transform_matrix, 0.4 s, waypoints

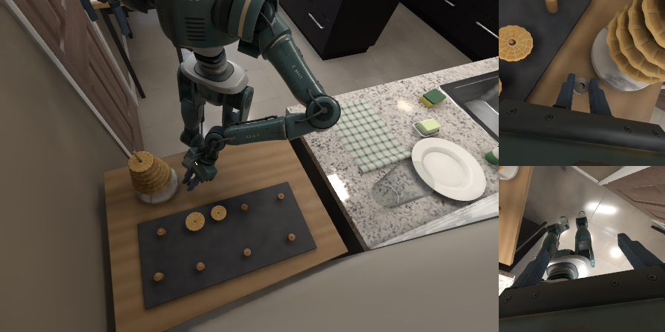R 234 -168 364, 0 0 -100, 0 -100 0, 110. L 453 203 52, 56 -25 -79, -41 -91 -1, 23. Base. Camera 647 490 758, -45 -17 -88, -47 88 7
right matrix: 1.000 -0.003 0.000 0.234 -0.003 -1.000 0.000 -0.168 0.000 0.000 -1.000 0.364; gripper: 0.110
left matrix: 0.716 -0.414 0.563 0.453 -0.329 -0.910 -0.250 0.203 0.616 -0.006 -0.788 0.052; gripper: 0.023
base: 0.000 0.000 0.000

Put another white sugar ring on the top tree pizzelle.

right matrix: 1.000 -0.003 0.000 0.234 -0.003 -1.000 0.000 -0.169 0.000 0.000 -1.000 0.364
left matrix: 0.624 -0.607 0.493 0.467 -0.477 -0.795 -0.374 0.143 0.619 -0.002 -0.785 0.196; gripper: 0.020
